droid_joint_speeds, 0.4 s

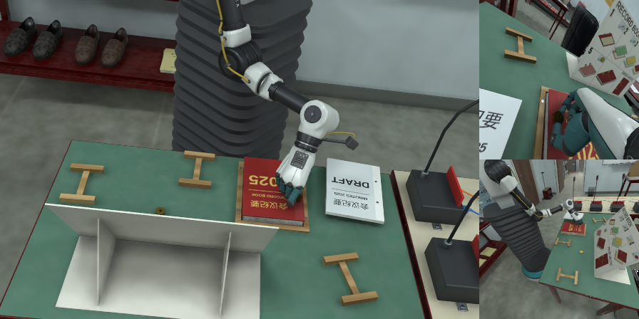R joints 17 1 74 -35 -81 77, 479 -332 26, 0 1 -100, 27 -96 -1, 10, tips 18 29 106, 18 64 107, 6 45 63, -10 43 56, -22 41 51. Torso joints 430. Base. Camera 942 -1206 991, -45 60 -66, 74 67 11

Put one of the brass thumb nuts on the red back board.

[0.78, 0.00, -1.19, 0.30, -0.81, 1.89, 1.00, -0.002, -0.002, 0.001, 0.000, 0.004, 0.002, 0.000, 0.000, 0.000, 0.000, 0.000, 0.000, 0.000, 0.000, 0.000, 0.000, 0.000, 0.000, 0.000]
